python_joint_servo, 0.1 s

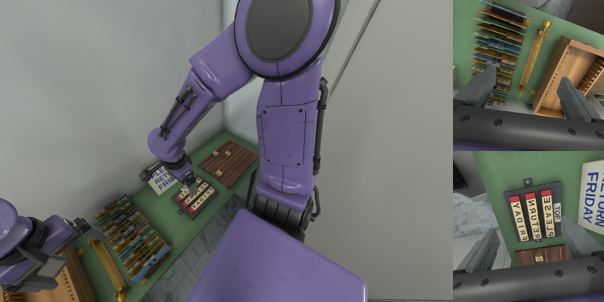R joints 170 7 4 132 -1 -45 122, 380 -235 158, 0 0 -100, 99 -13 0, 94. L joints 152 12 41 110 -13 -69 71, 420 59 212, 0 0 -100, 0 100 0, 94. Torso joints 705. Base. Head -58 46. Camera 93 -68 632, 37 -59 -72, -85 -53 0
right.servo_j([2.965, 0.123, 0.076, 2.304, -0.012, -0.786, 2.129])
right.gripper.move(0.094)
left.servo_j([2.650, 0.206, 0.721, 1.926, -0.221, -1.202, 1.246])
left.gripper.move(0.094)
torso.move(0.705)
base.move(0.000, 0.000, 0.000)
head.move(-1.011, 0.802)

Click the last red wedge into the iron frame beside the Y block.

finish()
